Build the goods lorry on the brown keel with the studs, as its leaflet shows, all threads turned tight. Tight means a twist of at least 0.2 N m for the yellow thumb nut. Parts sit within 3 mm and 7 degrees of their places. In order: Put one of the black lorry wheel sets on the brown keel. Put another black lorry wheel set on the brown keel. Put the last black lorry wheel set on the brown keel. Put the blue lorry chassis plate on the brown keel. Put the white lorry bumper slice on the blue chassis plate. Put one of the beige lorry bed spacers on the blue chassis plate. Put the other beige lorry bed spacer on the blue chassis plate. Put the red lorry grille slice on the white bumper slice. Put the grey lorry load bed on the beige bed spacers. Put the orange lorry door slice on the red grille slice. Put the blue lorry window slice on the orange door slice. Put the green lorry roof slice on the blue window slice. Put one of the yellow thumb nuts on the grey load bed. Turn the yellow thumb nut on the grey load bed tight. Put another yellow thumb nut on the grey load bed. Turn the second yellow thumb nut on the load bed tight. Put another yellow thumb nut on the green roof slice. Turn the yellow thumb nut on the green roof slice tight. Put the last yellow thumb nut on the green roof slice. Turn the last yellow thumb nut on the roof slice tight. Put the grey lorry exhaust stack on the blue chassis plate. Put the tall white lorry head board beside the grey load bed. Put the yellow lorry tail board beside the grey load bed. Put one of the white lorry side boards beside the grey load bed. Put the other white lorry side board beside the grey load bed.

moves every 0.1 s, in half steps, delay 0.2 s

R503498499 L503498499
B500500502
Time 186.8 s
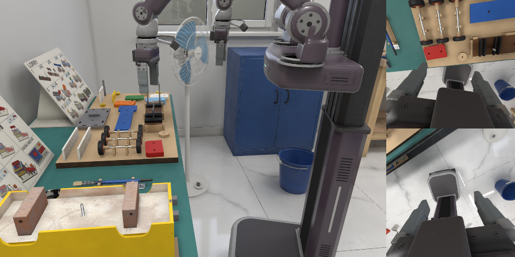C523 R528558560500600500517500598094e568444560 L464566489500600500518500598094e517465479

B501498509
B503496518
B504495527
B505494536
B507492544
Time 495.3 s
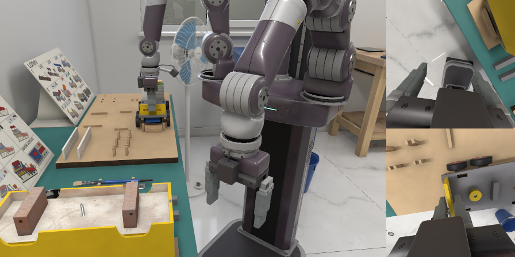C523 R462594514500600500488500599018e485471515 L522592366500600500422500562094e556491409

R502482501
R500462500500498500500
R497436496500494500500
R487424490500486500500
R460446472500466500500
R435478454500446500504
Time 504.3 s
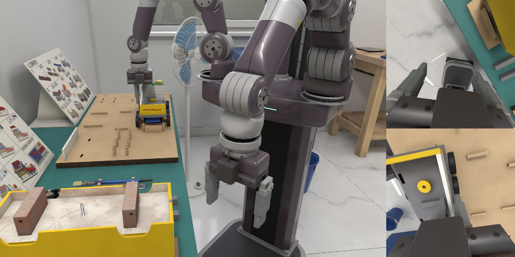C523 R449594536501600500401500487018e479475527 L522592366500600500422500562094e556491409

hold
R502482501
R503464499
R500440496
R493428488
R472444465
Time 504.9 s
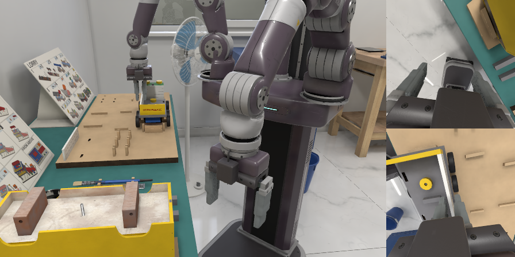C523 R449589535500600500401500487018e481473526 L522592366500600500422500562094e556491409

R452470442500500500504
R441500428
R437520422
R437528422497500501500
R437530422
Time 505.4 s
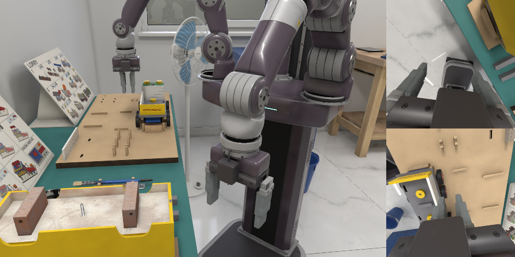C523 R437581522500600501401500487022e483469519 L522592366500600500422500562094e556491409

R437530422
R437530422
R437532422
R435532421
R437532422
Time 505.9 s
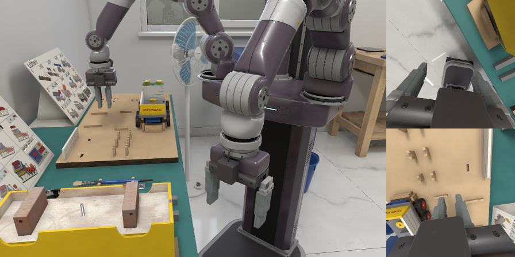C523 R419589502501600501401501487022e468480509 L522592366500600500422500562094e556491409

R439532423
R442534426
R447534433
R461532451
R478526472
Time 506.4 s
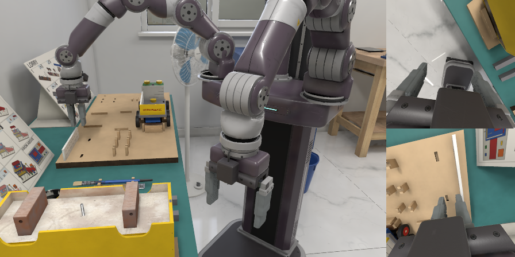C523 R402598482501600501401501488022e456496497 L522592366500600500422500562094e556491409

R493514488
hold
hold
hold
hold
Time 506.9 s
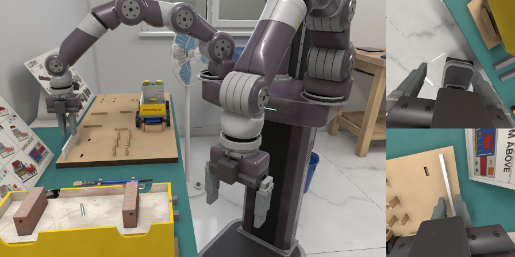C523 R398603477500600500401500488022e452505493 L522592366500600500422500562094e556491409

R502506501
R502516501
R504526502
R504530500
R503526499
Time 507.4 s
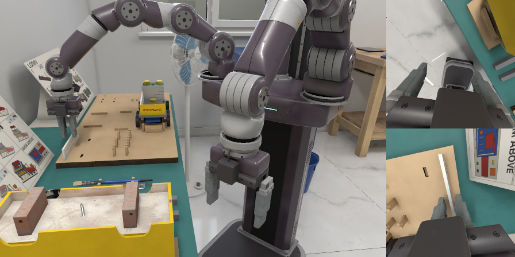C523 R397605477500600500401500488022e451506493 L522592366500600500422500562094e556491409

R502516501
R502508501
hold
hold
R504496502500500500478
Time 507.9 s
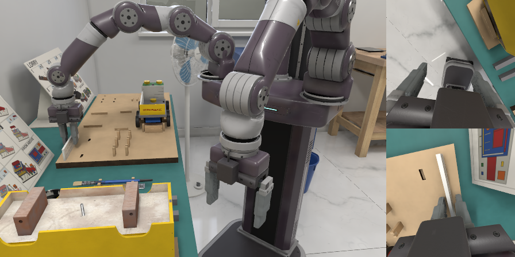C523 R397611477500600500401500488022e450510493 L522592366500600500422500562094e556491409

hold
hold
hold
hold
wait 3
R503496499
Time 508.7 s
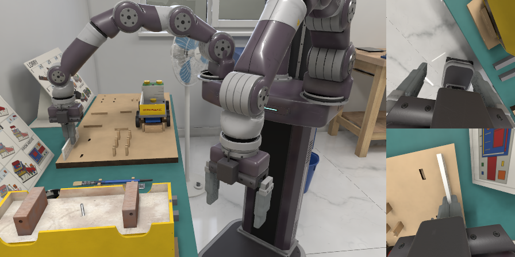C523 R398611477500600500401500488005e450510493 L522592366500600500422500562094e556491409

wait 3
R504482502
R507464503
R523448517
R543440536
R560444550
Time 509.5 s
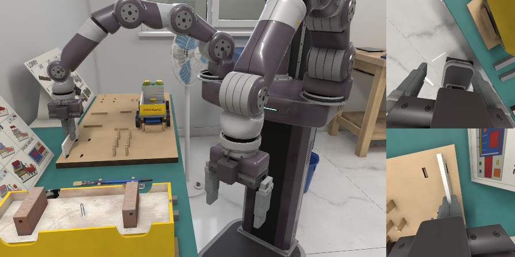C523 R398606477500600500401500487005e451507493 L522592366500600500422500562094e556491409

R571452560
R578458565
R580462566
R580464566
R580464566
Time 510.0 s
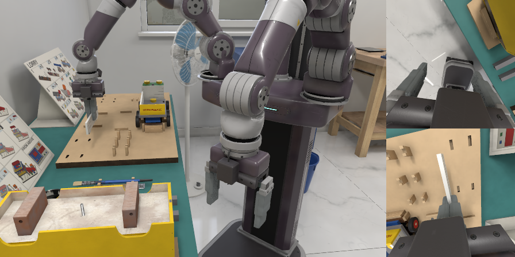C523 R416593492499600499401499488005e462487501 L522592366500600500422500562094e556491409

R581462567
R581462567
R580464566
R579464568
R581464569
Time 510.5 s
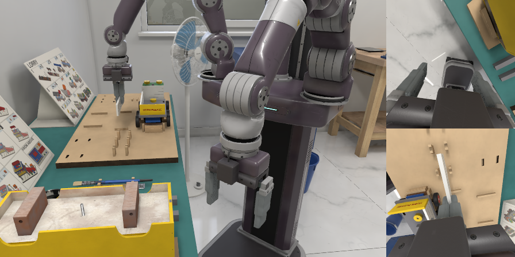C523 R437584509499600499401499488005e479473511 L522592366500600500422500562094e556491409

R581464567
R580464566
R579466568
R577474567
R573486561
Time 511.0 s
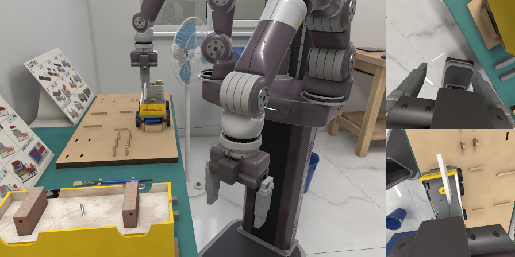C523 R458574526499600499401499487005e499463519 L522592366500600500422500562094e556491409

R553504542
R528516524
R510514511
hold
hold
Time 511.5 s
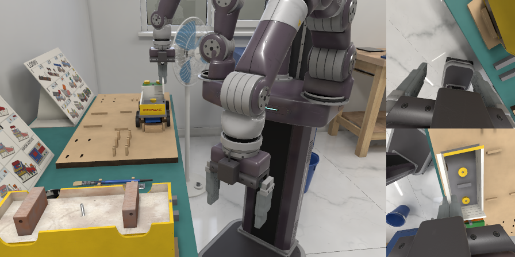C523 R471574537500600499401500487005e509461520 L522592366500600500422500562094e556491409

R504498500
hold
hold
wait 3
R501500503
hold
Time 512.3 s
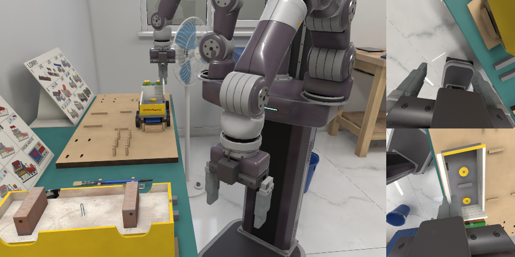C523 R471575537500600500401500487005e509461521 L522592366500600500422500562094e556491409

hold
hold
R502512501
R502524501e471506511
R500528504e465506514
R499528506
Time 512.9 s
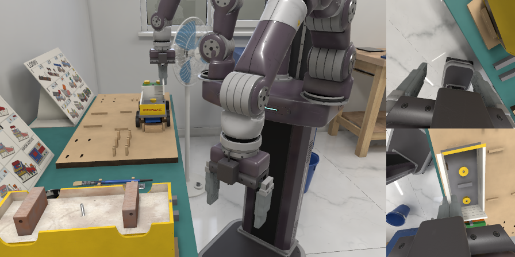C523 R471576537500600500401500487005e507462521 L522592366500600500422500562094e556491409

R502524505
R503518504
R503516504
R502512501
R502506501
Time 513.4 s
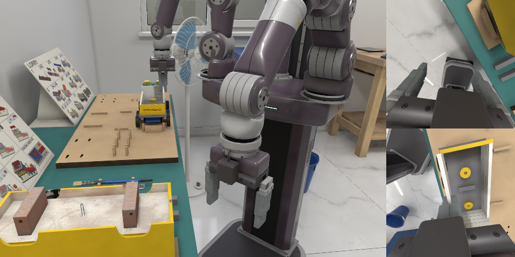C523 R471583538500600500401500488005e500464525 L522592366500600500422500562094e555491408

hold
hold
hold
hold
R502512501
R503526499
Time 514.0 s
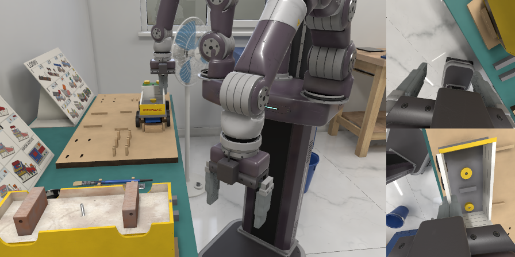C523 R471585538500600500401500487005e498465526 L522592366500600500422500562094e555491408

R502532501
R502530501
R502522501
R502516501
hold
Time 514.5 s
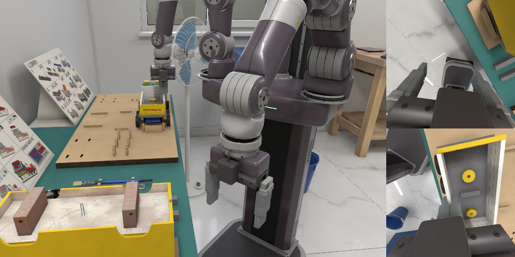C523 R471592538500600500401500487005e492469528 L522592366500600500422500562094e555491408

hold
R503500499500500500513
hold
R502500501
hold
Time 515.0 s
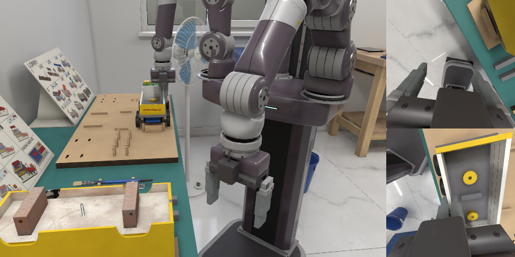C523 R471594538500600500401500487018e490470529 L522592366500600500422500562094e555491408

hold
hold
R502486501
R502470501
R503448499
R503430493
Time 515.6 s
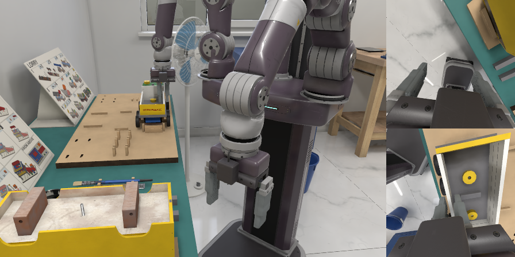C523 R471591538500600500401500487018e493468528 L522592366500600500422500562094e555491408

R507426477
R508434455500500500540
R507450433500500500540
R509466418498500499540
R512480413
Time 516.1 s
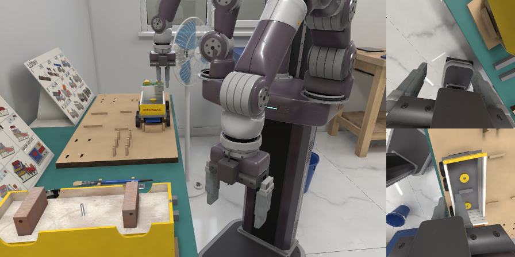C523 R471575531499600501401499487036e507461520 L522592366500600500422500562094e555491408

R511490419
R510502441
R505508465
R503506484
hold
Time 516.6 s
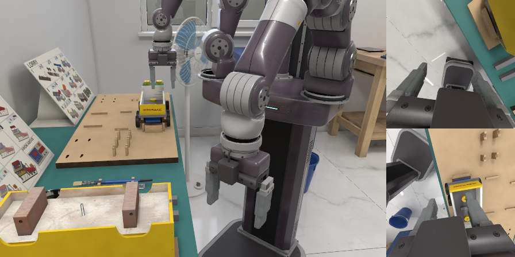C523 R473572512500600502401500487060e515459515 L522592366500600500422500562094e555491408

hold
hold
hold
hold
hold
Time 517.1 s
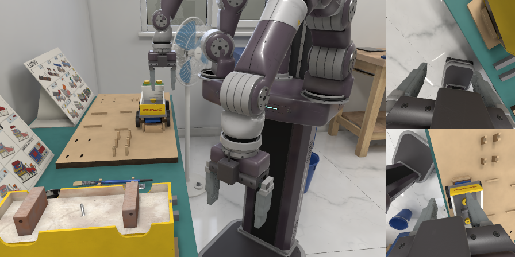C523 R473573511500600500401500487060e514459515 L522592366500600500422500562094e555491408

R502500501
hold
hold
hold
hold
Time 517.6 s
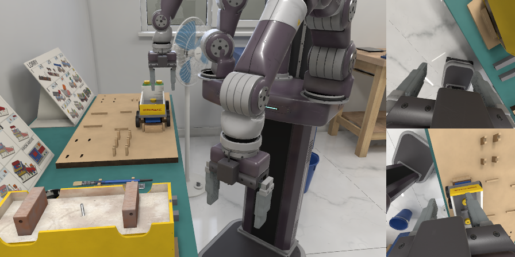C523 R473573511500600500401500487060e514459515 L522592366500600500422500562094e555491408

done
